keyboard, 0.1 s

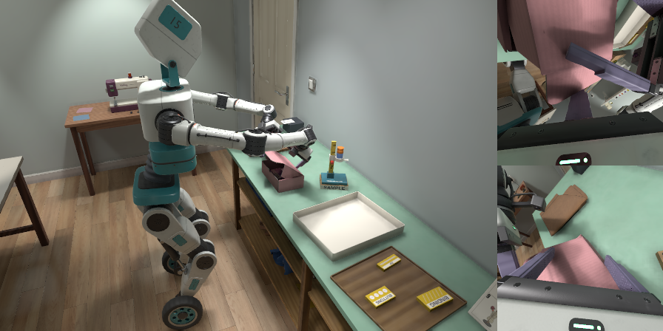R 168 787 1483, -25 71 66, 77 55 -31, 126. L 41 733 1418, -20 46 -87, 74 -51 -44, 0. Base. Camera 896, -1 49 87, 100 2 0

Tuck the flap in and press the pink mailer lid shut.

R> x2 L> f6 i2 e1 l3
